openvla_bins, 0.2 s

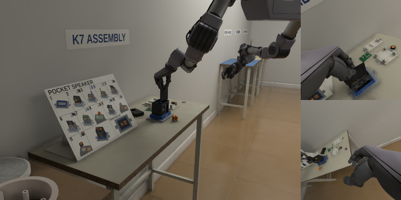R 519 -167 1690, -43 61 -66, -67 28 69, 43, tips 15 18 124, 23 76 126, 5 76 125, -11 40 66, -27 37 59. L 75 -67 1394, 6 90 44, 79 23 -57, 0, tips 15 -39 123, 21 -53 125, 5 -50 125, -12 -42 56, -28 -40 51. Base. Camera 491, 0 -96 -27

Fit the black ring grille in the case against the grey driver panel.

128 128 128 128 128 128 115 128 128 128 128 128 128 128 128 128 128 128 128 128 128 128 128 131 130 128 128 128 0 128 128 128 128 128 128 128 128 128 128 128 128 128 128 128 128 128 128
